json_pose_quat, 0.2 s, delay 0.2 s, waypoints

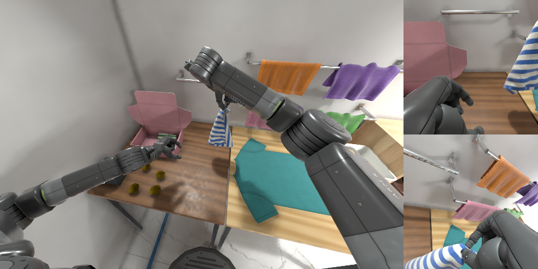R 579 -9 1131, 9 -6 -99, 77 -63 11, 0, tips 16 40 122, 16 55 123, 7 45 63, -10 43 56, -22 42 51. L 469 172 954, 28 -57 -77, -96 -22 -18, 24, tips 15 -20 124, 16 -74 125, 6 -44 74, -10 -40 66, -21 -40 59. Base. Head 8 42. Camera 82 14 1435, 72 10 -68, 14 -99 0
{"right": {"position": [0.579, -0.009, 1.131], "rotation": [0.048, 0.902, 0.429, 0.029], "gripper": 0.000, "thumb": [0.016, 0.040, 0.122], "index": [0.016, 0.055, 0.123], "middle": [0.007, 0.045, 0.063], "ring": [-0.010, 0.043, 0.056], "little": [-0.022, 0.042, 0.051]}, "left": {"position": [0.469, 0.172, 0.954], "rotation": [0.136, 0.717, -0.610, 0.310], "gripper": 0.024, "thumb": [0.015, -0.020, 0.124], "index": [0.016, -0.074, 0.125], "middle": [0.006, -0.044, 0.074], "ring": [-0.010, -0.040, 0.066], "little": [-0.021, -0.040, 0.059]}, "base": [0.000, 0.000, 0.000], "head": [0.140, 0.735]}

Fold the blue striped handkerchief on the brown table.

{"right": {"position": [0.562, -0.023, 1.131], "rotation": [0.037, 0.952, 0.302, 0.016], "thumb": [0.016, 0.042, 0.121], "index": [0.016, 0.053, 0.123], "ring": [-0.011, 0.043, 0.056], "little": [-0.021, 0.041, 0.053]}, "left": {"position": [0.454, 0.144, 0.951], "rotation": [0.160, 0.734, -0.540, 0.380], "index": [0.016, -0.074, 0.126], "middle": [0.006, -0.043, 0.074], "little": [-0.021, -0.040, 0.058]}, "base": [0.001, 0.001, 0.000]}
